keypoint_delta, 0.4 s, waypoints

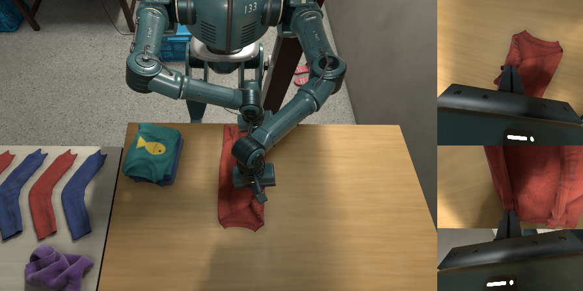R 161 809 434, 29 96 2, -96 29 3, 3. L 130 750 206, 25 95 -21, -97 25 0, 2. Base. Camera 859, 1 90 43, 100 -2 0

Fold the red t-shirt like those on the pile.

R475508501524489499517497500 L444518506506499499513493491 B500500500
